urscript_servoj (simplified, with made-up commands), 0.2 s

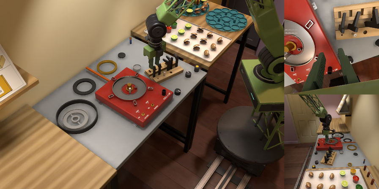R joints -6 26 115 0 39 57, 728 75 960, 1 0 -100, -78 -63 -1, 31. Torso joints 545. Base. Camera 847 1260 1998, -3 -69 -72, -100 5 0
servoj([-0.1105, 0.4484, 2.0011, 0.0050, 0.6843, 0.9947])
rq_move(179)
set_torso([0.545])
set_base([0.000, 0.000, 0.0000])

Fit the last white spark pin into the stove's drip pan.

servoj([-0.0675, 0.4279, 2.0938, 0.0078, 0.6215, 0.8445])
set_base([0.000, 0.000, -0.0002])
